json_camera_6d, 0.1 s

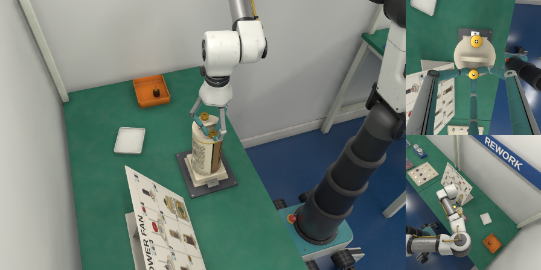R 28 -5 946, -3 63 77, 99 12 -6, 18, tips 0 -15 199, 14 7 199, -13 8 199. Base. Camera 979, 3 -63 -78
{"arm": {"position": [0.028, -0.005, 0.946], "rotation": [0.124, -0.764, 0.633, 0.992, 0.116, -0.055], "gripper": 0.018, "thumb": [0.000, -0.015, 0.199], "index": [0.014, 0.007, 0.199], "middle": [-0.013, 0.008, 0.199]}, "base": [0.000, 0.000, 0.000]}

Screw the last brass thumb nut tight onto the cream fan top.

{"arm": {"position": [0.028, -0.005, 0.945], "rotation": [0.684, -0.550, 0.479, 0.729, 0.545, -0.414], "gripper": 0.016, "thumb": [0.000, 0.008, 0.190], "index": [-0.015, -0.009, 0.185], "middle": [0.014, -0.010, 0.185]}, "base": [0.000, 0.000, 0.000]}
